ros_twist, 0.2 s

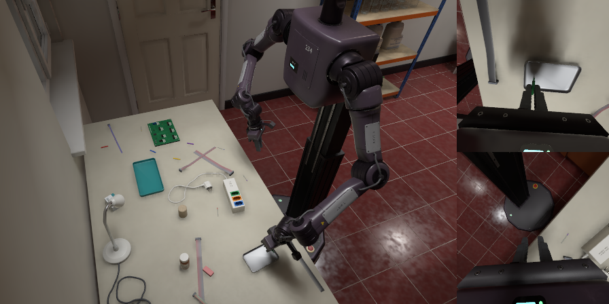R 179 -124 126, -18 18 -97, 69 72 0, 20. L 344 341 58, 3 -26 -97, 99 15 0, 5. Base. Camera 765 848 1178, -29 -66 -70, -93 37 4

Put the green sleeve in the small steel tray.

right_twist: {linear: {x: -0.002, y: 0.000, z: -0.001}, angular: {x: 0.00, y: 0.00, z: 0.05}}
right_gripper: {position: 0.020}
left_twist: {linear: {x: -0.002, y: 0.000, z: -0.001}, angular: {x: 0.00, y: 0.00, z: 0.00}}
left_gripper: {position: 0.000}
cmd_vel: {linear: {x: 0.000, y: 0.000}, angular: {z: 0.00}}
